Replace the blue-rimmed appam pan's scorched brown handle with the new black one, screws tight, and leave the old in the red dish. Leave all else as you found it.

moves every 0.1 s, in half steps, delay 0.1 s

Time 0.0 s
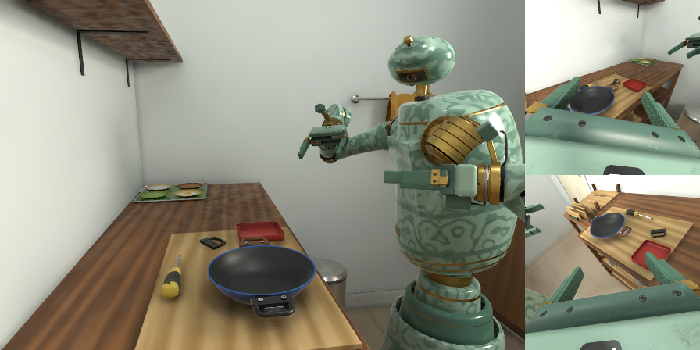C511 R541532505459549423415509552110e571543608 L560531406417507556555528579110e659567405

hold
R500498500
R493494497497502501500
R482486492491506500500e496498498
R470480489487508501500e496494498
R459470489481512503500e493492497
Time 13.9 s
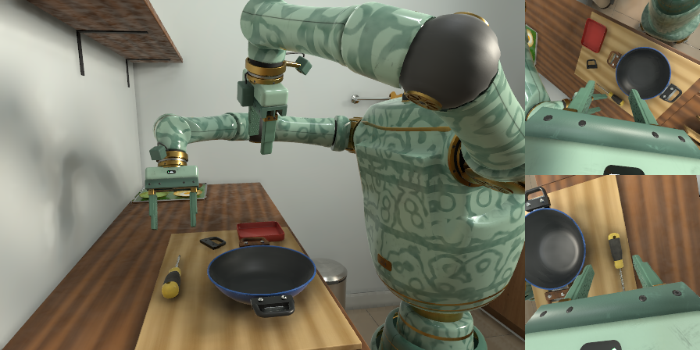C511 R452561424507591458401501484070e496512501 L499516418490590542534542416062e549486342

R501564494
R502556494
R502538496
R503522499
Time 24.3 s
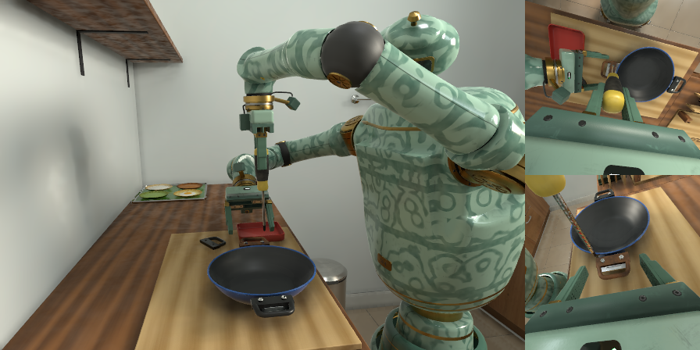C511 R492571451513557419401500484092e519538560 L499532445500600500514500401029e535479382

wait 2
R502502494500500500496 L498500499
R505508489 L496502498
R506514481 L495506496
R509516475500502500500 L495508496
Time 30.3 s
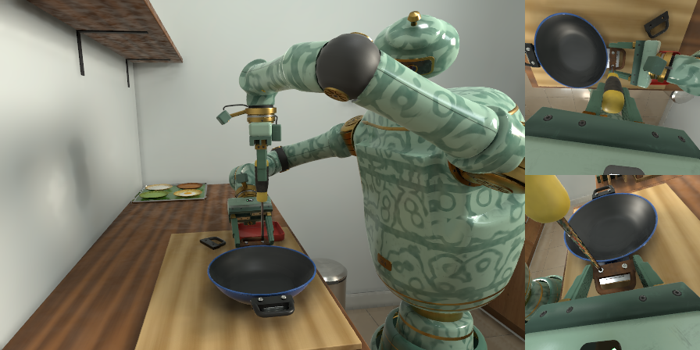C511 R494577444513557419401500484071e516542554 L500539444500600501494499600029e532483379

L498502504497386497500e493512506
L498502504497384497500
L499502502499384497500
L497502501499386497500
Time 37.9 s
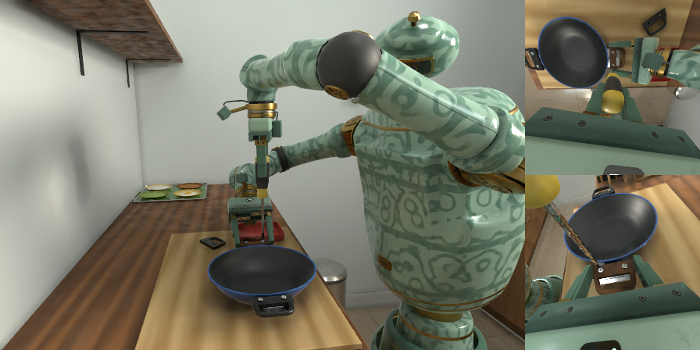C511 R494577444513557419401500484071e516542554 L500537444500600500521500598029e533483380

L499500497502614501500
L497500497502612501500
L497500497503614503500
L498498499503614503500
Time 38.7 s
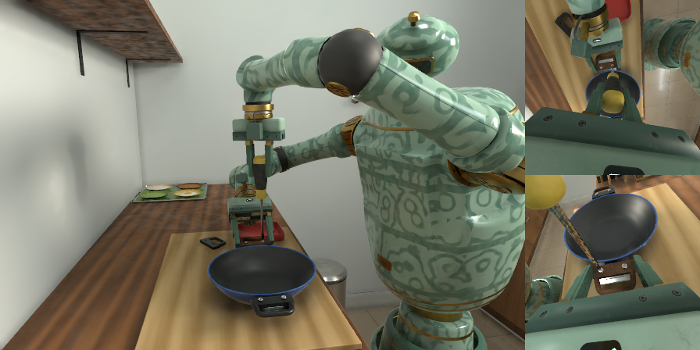C511 R494577444513557419401500484071e516542554 L498537443500600500593500464029e533482380

L497498503501614503500
L498498504501614503500
L500500504501606503500
L501506503502566501500
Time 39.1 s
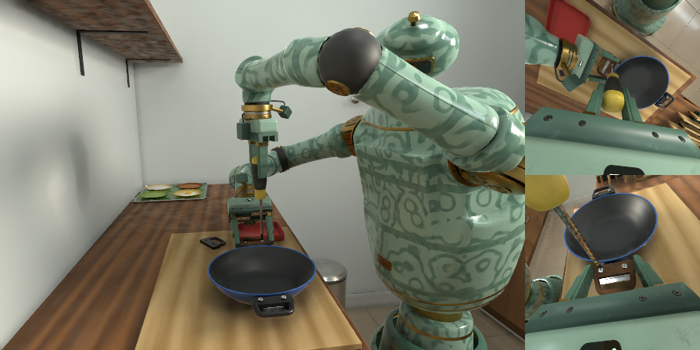C511 R494577444513557419401500484071e516542554 L497537444500600500533500406029e533481381

L502510501500514500500
L503508499498454499500
L502502496498408499500
L502502494498390499500
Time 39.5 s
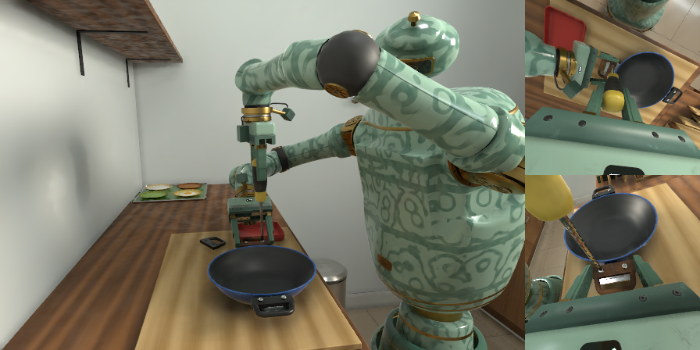C511 R494577444513557419401500484071e516542554 L498538444500600500539500408029e533482381

L504502495498386499500
L504502495496386498500
L505502498496386498500
L505502498496386498500
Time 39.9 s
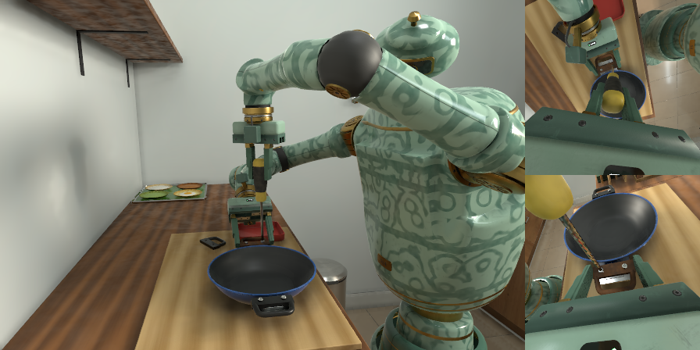C511 R494577444513557419401500484071e516542554 L498538443500600501595500470029e533482379

L505502498496386498500
L505502498496386498500
L506502501496386498500e494512498
L506502502496388498500
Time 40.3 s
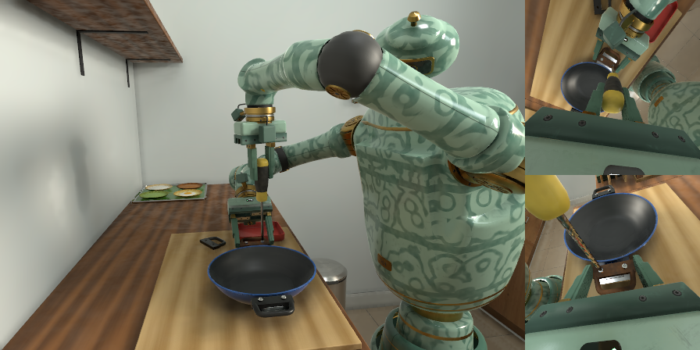C511 R494577444513557419401500484071e516542554 L499538443500600501585499553029e533483379

L504502502497386497500
L503502503497384497500
L503502503496386498500
L503502503496384498500
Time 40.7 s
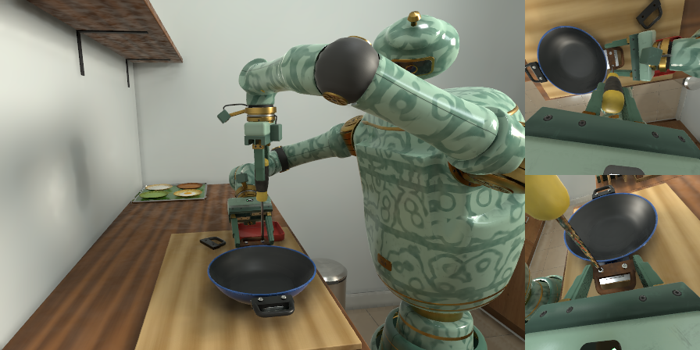C511 R494577444513557419401500484071e516542554 L500538444500600501515499599029e532485379

L501502503497384497500
L498502504497384497500
L498502504497386497500
L499502502497386497500
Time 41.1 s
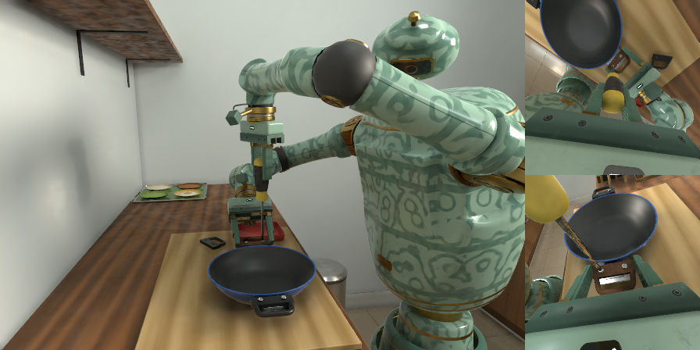C511 R494577444513557419401500484071e516542554 L499538445500600500434500575029e531485380

L497502501499386497500
L497502501497386497500
L497502501496394498500
L500502500498434499500
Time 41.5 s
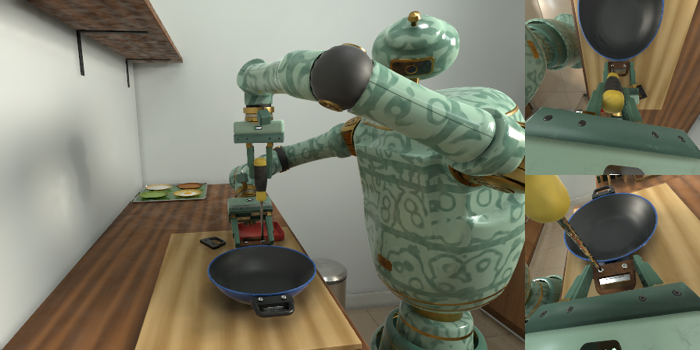C511 R494577444513557419401500484071e516542555 L498538445500600500400500500029e531487380

L501502498500476500500
hold
hold
L500492500
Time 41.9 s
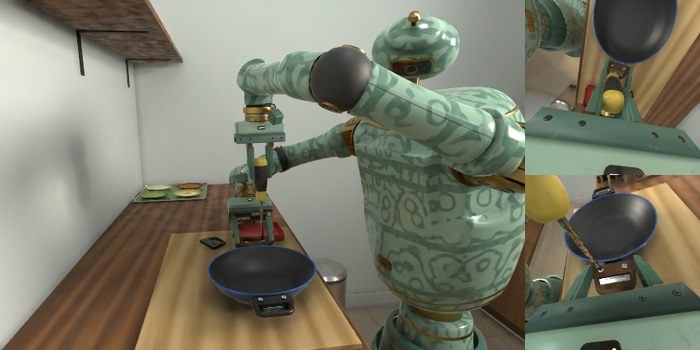C511 R494577444513557419401500484071e516542555 L498538445500600501402500480029e530487380

L502482501500508500500
L504484500499548502500
L506492501501592503500
L506498501501610503500
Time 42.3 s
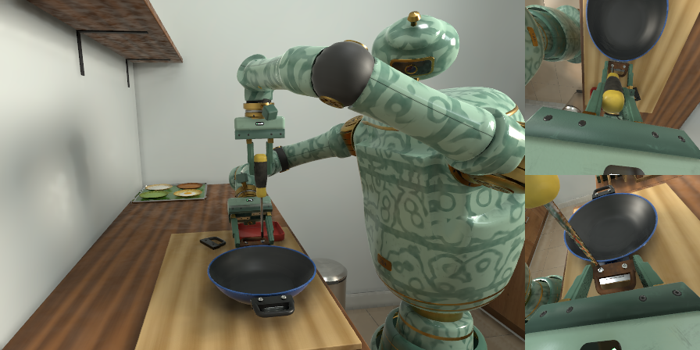C511 R494577444513557419401500484071e516542554 L499536445500600500400500506029e531486381

L505500498501612503500
L506498496501612503500
L504498495501612503500
L503500497502614501500
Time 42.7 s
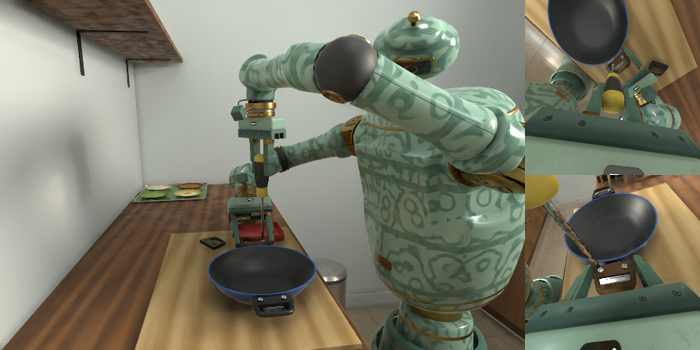C511 R494577444513557419401500484071e516542554 L500536445500600500439500579029e532484380

L503500497502614501500
L502500494503614503500
L501498494503612503500
L500498496501612503500
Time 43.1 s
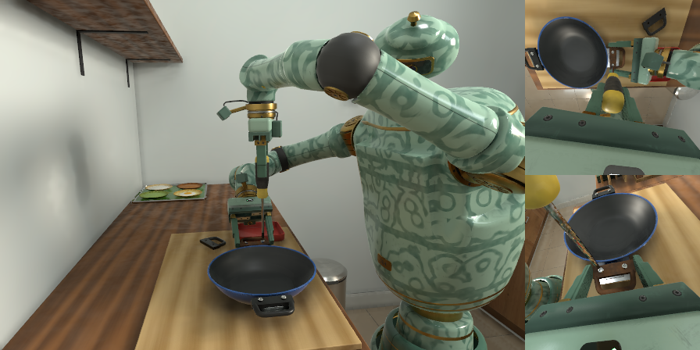C511 R494577444513557419401500484071e516542554 L500537444500600500521500598029e533483379

L499500497501612503500
L499500497501614503500
L497498497501614503500
L496498498502614501500
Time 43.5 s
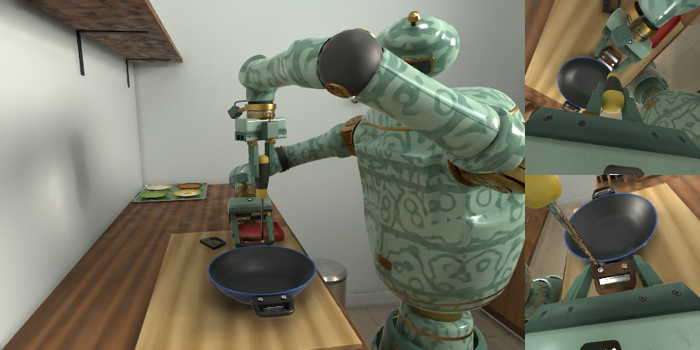C511 R494577444513557419401500484071e516542554 L499537443500600500588500548029e533482379

L497500501502612501500
L497500501501612503500
L497500501501612503500
L497500501502614501500
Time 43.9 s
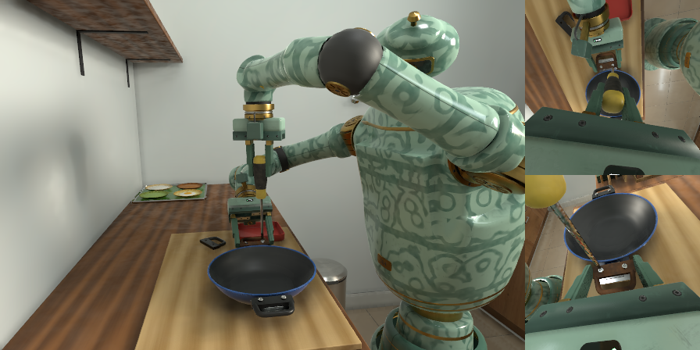C511 R494577444513557419401500484071e516542554 L498537443500600500593500464029e533481380

L497498503502614501500
L498498504503612503500
L500500504503606503500
L501506503501566503500
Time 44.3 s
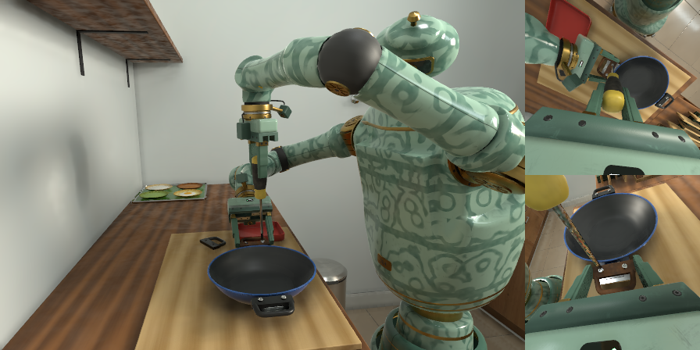C511 R494577444513557419401500484071e516542554 L497537444500600500534500406029e533481381

L502512501500516500500
L503508499499456497500
L502502496498408499500
L504502495496388498500
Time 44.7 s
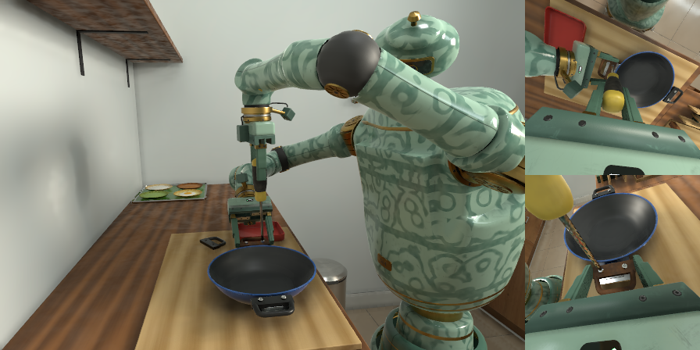C511 R494577444513557419401500484071e516542554 L498538444500600500538500408029e533482381

L504502495496386498500
L504502495496386498500
L506502496496384498500
L505502498496384498500
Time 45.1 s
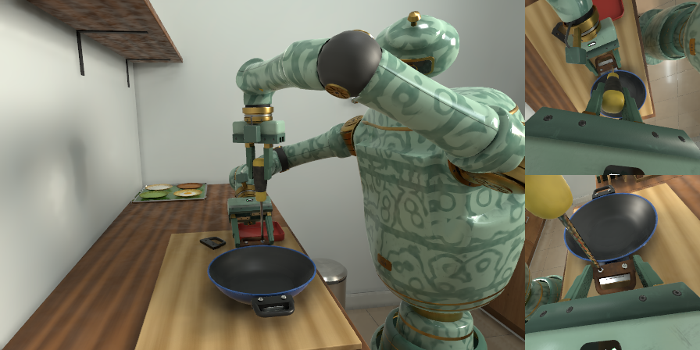C511 R494577444513557419401500484071e516542554 L498538443500600501595500469029e533482380

L505502498496384498500
L507502499496386498500e497508497
L506502501496384498500
L504502502497384497500
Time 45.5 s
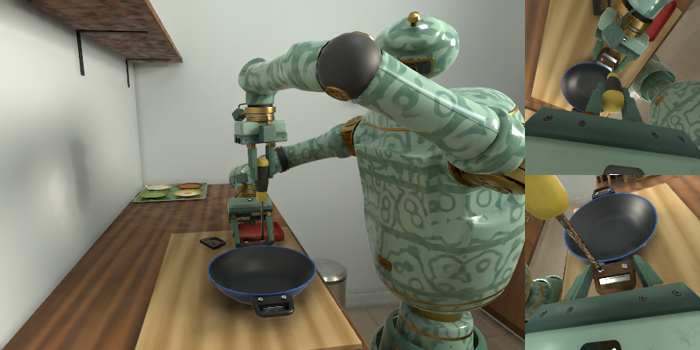C511 R494577444513557419401500484071e516543555 L499538443500600501585500552029e533483379

L504502502497384497500
L505502504496386498500
L505502504496386498500
L503502503497384497500
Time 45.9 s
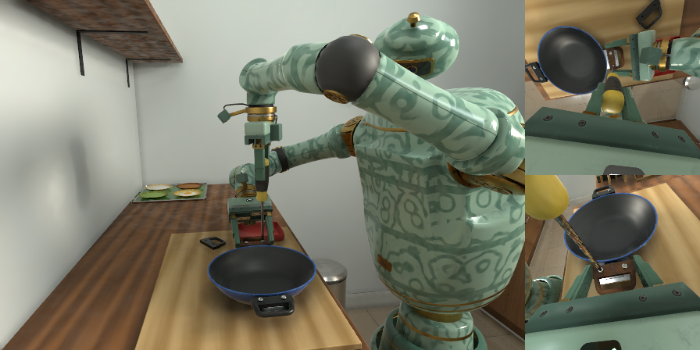C511 R494577444513557419401500484071e516543555 L500538444500600500516500599029e532484379

L501502503497384497500
L498502504497384497500e494512504
L498502504497386497500
L499502502497386497500
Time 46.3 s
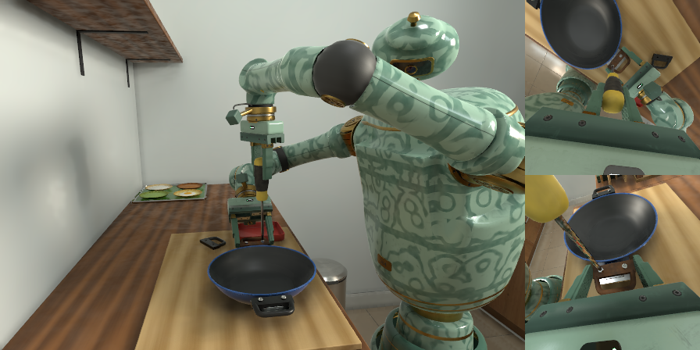C511 R494577444513557419401500484071e516542555 L499538445500600500434500575029e531485380

L497502501499386497500
L497502501499384497500
L498502499496392498500
L498502499498432499500
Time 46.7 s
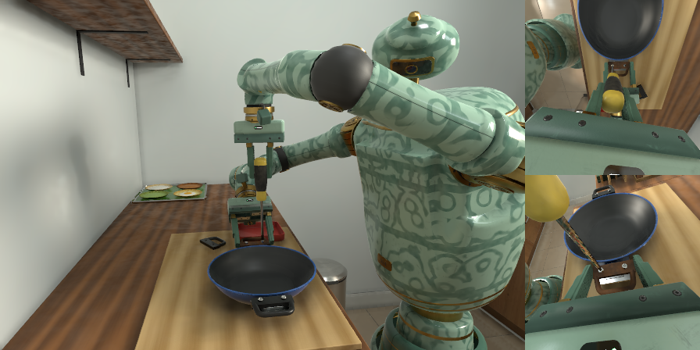C511 R494577444513557419401500484071e516542554 L499538445500600500400500500029e531487380

hold
L500502500500494500500
hold
hold
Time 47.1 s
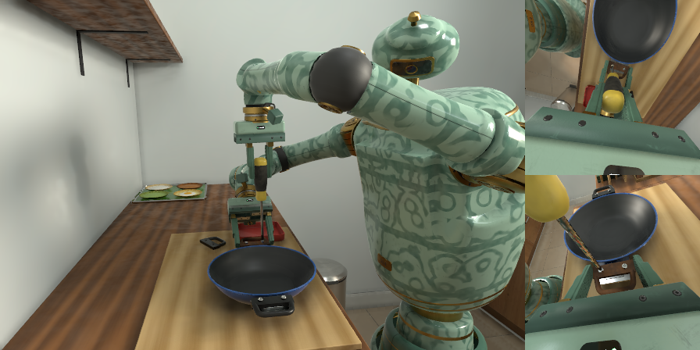C511 R494577444513557419401500484071e516542554 L498538445500600500402500480029e530488380

L503492499
L503482499500508500500
L504484500499548502500
L506494501501592503500
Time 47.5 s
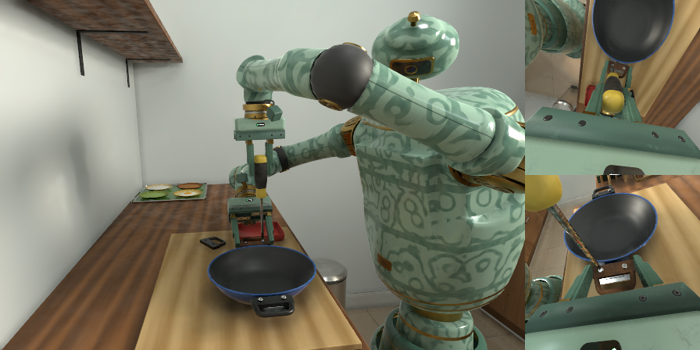C511 R494577444513557419401500484071e516542555 L498536445500600500401500487029e531486381

L506498501501610503500
L505498498501612503500
L505498498501612503500
L503498497502612501500
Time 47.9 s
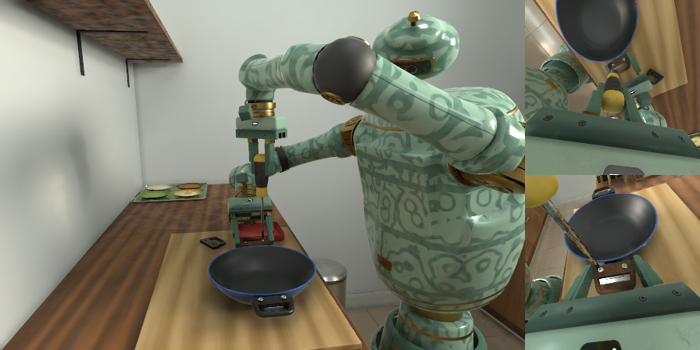C511 R494577444513557419401500484071e516542554 L499536445500600500423500564029e532484381

L504500495502612501500
L504500495503612503500
L502500494503614503500
L500498496501612503500
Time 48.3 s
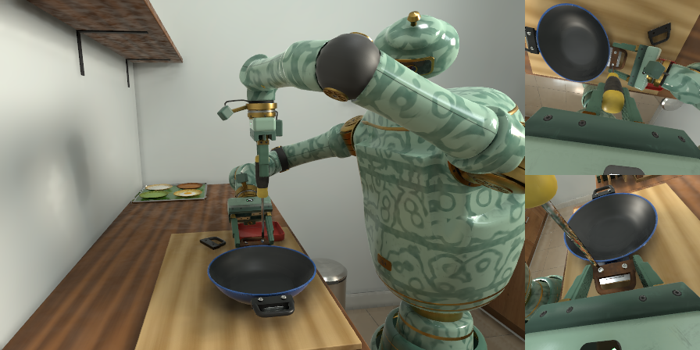C511 R494577444513557419401500484071e516542554 L500536444500600500499500600029e532483380

L499498497501614503500
L499500497501614503500
L498500495501614503500
L497498497502612501500
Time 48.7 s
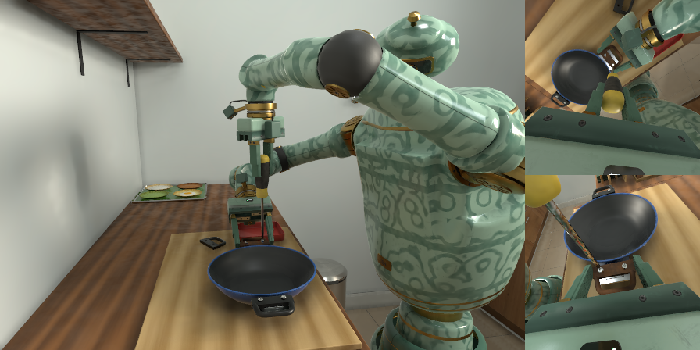C511 R494577444513557419401500484071e516542554 L499536443500600500576500565029e533482379

L496498498502612501500
L497500501501614503500
L497500501503614503500
L497500501502612501500
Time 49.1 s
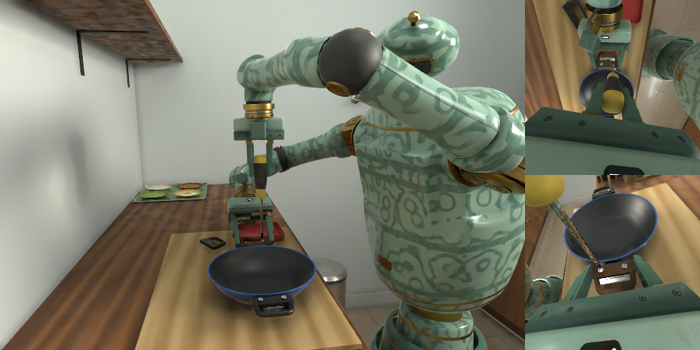C511 R494577444513557419401500484071e516542554 L498537443500600500599500484029e533482380

L497500501502612501500
L498498504501614503500
L498498504501612503500
L498500504501604503500
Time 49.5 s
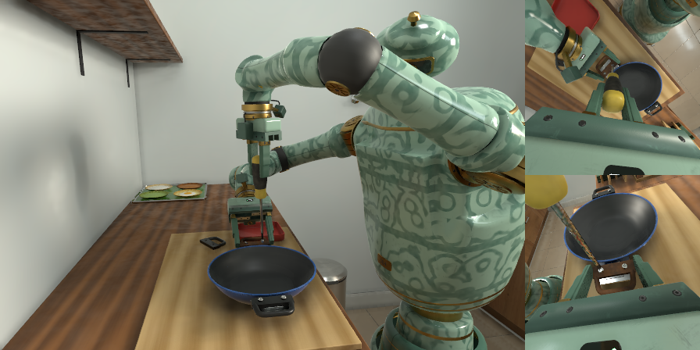C511 R494577444513557419401500484071e516542554 L498537443500600500552500415029e533481380

L501506503502566501500
L502510501500516500500
L503508499498454499500
L502504494498408499500
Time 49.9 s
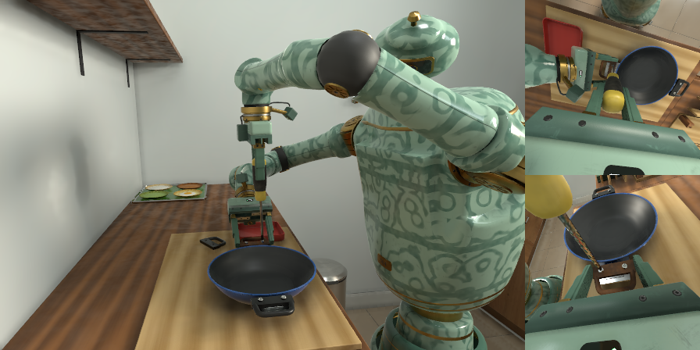C511 R494577444513557419401500484071e516542554 L497538444501600500522500402029e533482381

L504502495498390499500
L504502495496386498500
L504502495496384498500
L506502496496384498500
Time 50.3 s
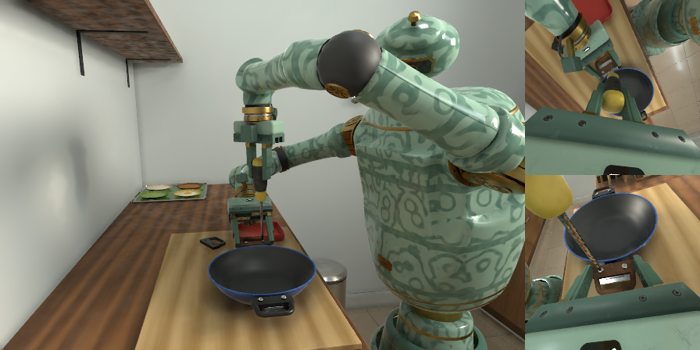C511 R494577444513557419401500484071e516542554 L498538443500600501586500449029e533482380

L505502498496384498500e497508497
L505502498496384498500
L504502500496386498500
L506502501496384498500
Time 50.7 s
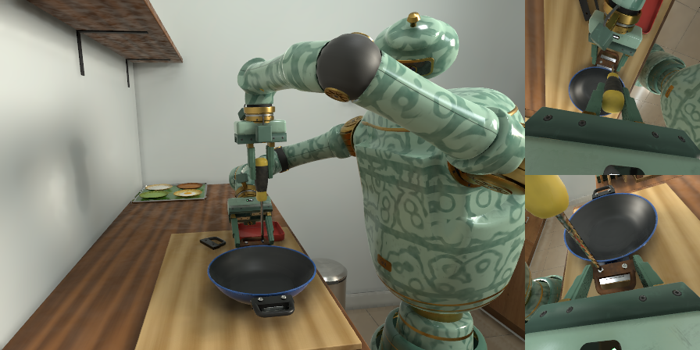C511 R494577444513557419401500484071e516543555 L499538443500600501594500533029e533483379

L506502502496386498500
L504502502497386497500
L503502503497384497500
L503502503496386498500
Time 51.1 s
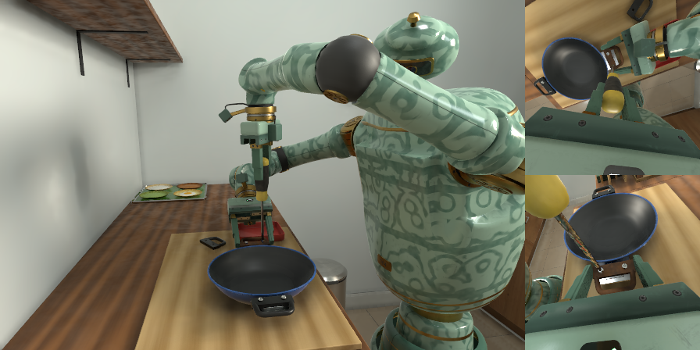C511 R494577444513557419401500484071e516543555 L500538444500600501536499593029e532484379

L503502503496386498500e495510502
L501502503497384497500
L499502502497384497500
L498502504497386497500
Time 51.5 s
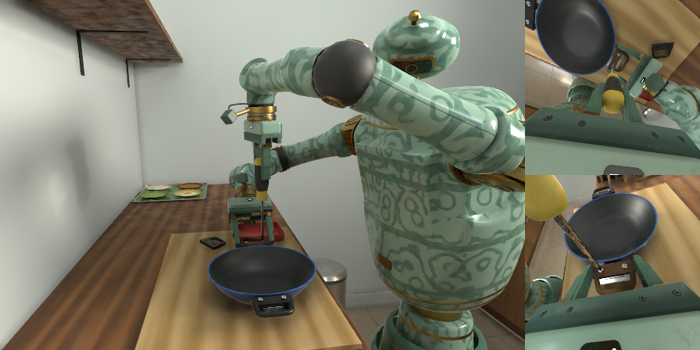C511 R494577444513557419401500484071e516542554 L500538445500600501452499588029e531486379

L498502504497386497500
L497502501497386497500
L498502499499386497500
L498502499498392499500
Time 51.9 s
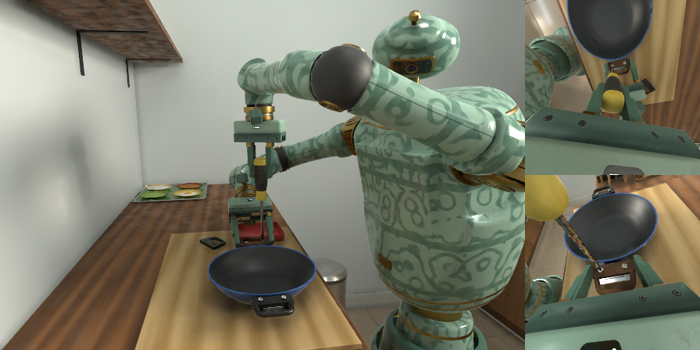C511 R494577444513557419401500485071e516542554 L499538445500600501402500520029e531487380

L498502499498434499500
L500502500498476499500
hold
hold
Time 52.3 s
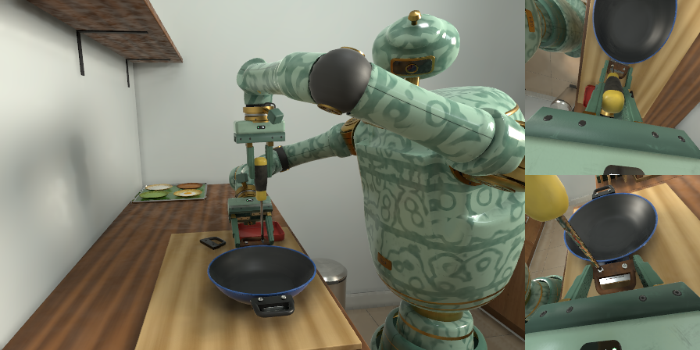C511 R494577444513557419401500484071e516542554 L498538445500600500402500480029e530488380

L500492500
L501482498500508500500
L504484500499548502500
L506494501501592503500
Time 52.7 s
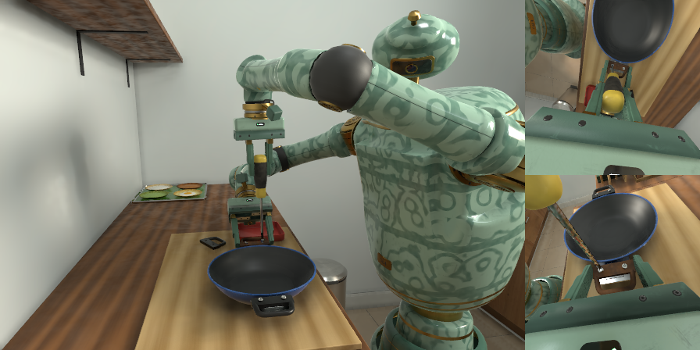C511 R494577444513557419401500484071e516542554 L498536445500600500401500487029e530487381

L506498501501610503500
L505498498502614501500
L505498498502612501500
L505498498503612503500
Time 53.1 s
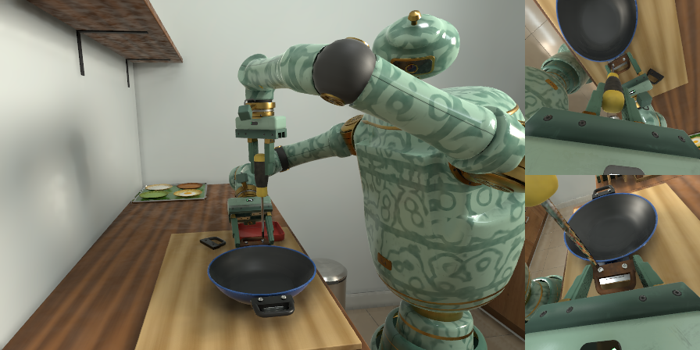C511 R494577444513557419401500484071e516542554 L499536445501600500423501564029e532485381

L504498495503614503500
L502500494501614503500
L502500496501612503500
L502500496501614503500
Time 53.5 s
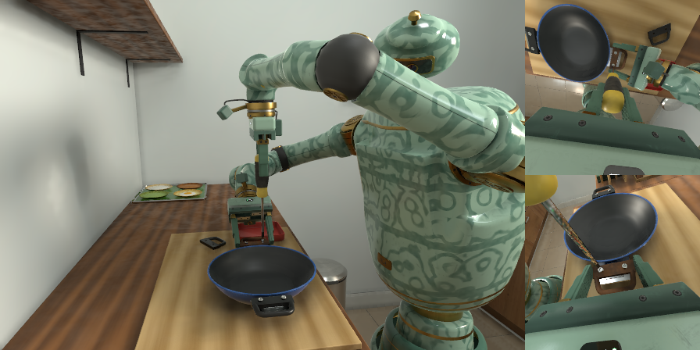C511 R494577444513557419401500484071e516542554 L500536444500600500500500600029e532483380

L501498494501612503500
L498498495502612501500
L497500497502614501500
L498500499503614503500
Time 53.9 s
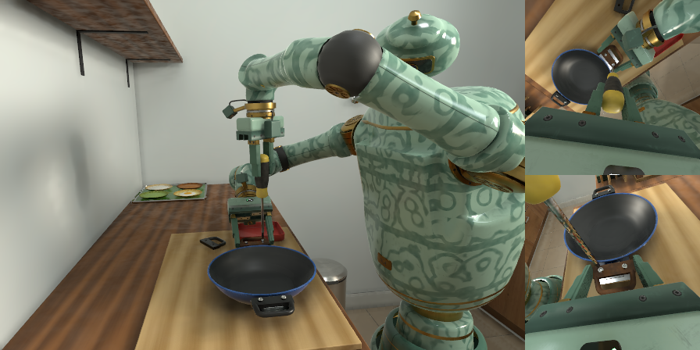C511 R494577444513557419401500484071e516542554 L499536443500600500576500565029e533482379

L498498499503614503500
L496498498501614503500
L497500501502612501500
L497500501502612501500
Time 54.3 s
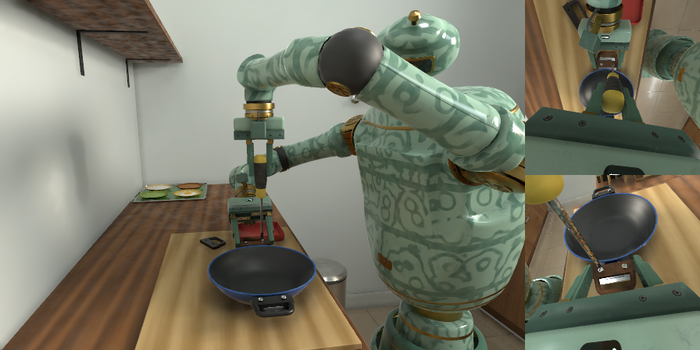C511 R494577444513557419401500484071e516542554 L498536443500600500599500484029e533481379

L497500501501612503500
L498498504501614503500
L498498506501614503500
L498500504501606503500
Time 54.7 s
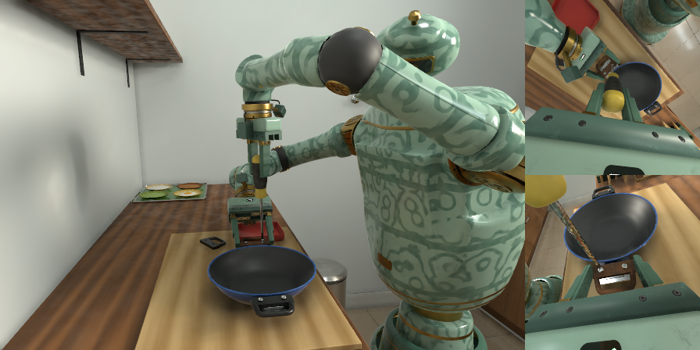C511 R494577444513557419401500484071e516542554 L498536443500600500552500415029e533481380

L501506503502564501500
L502512501500516500500
L503508499498460499500
L502504496498416499500
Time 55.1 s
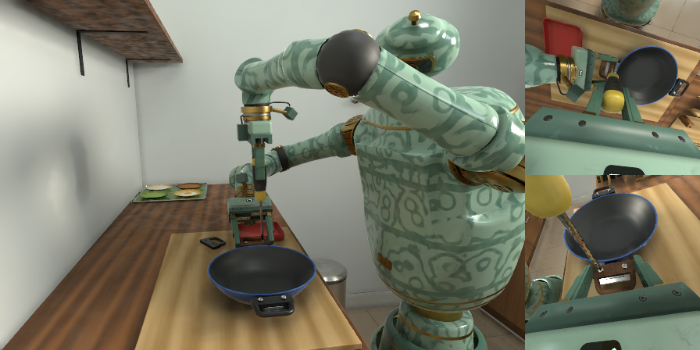C511 R494577444513557419401500484071e516542554 L497538444500600500521500402029e533482381

L502502494498398499500
L504502495498396499500
L504502495496396498500e496510494
L503502497496396498500
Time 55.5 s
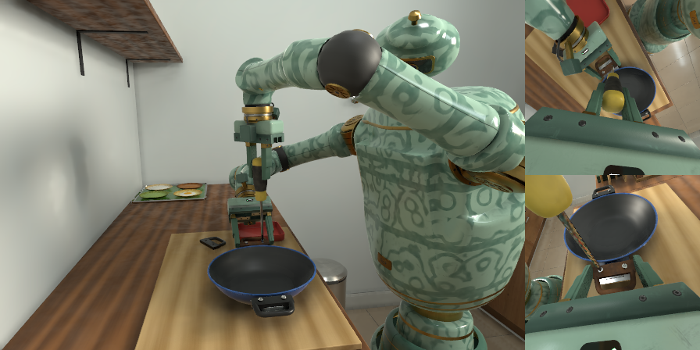C511 R494577444513557419401500484071e516542554 L498538443500600501582500443029e533482380

L505502498496396498500
L505502498496394498500
L507502499498396499500
L507502499496396498500
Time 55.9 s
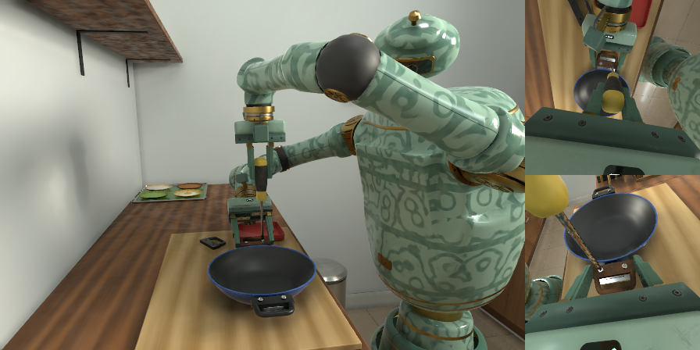C511 R494577444513557419401500484071e516542554 L499538443500600501598500518029e532484379

L506502501497396497500
L504502502497394497500
L504502502496394498500
L505502504496396498500
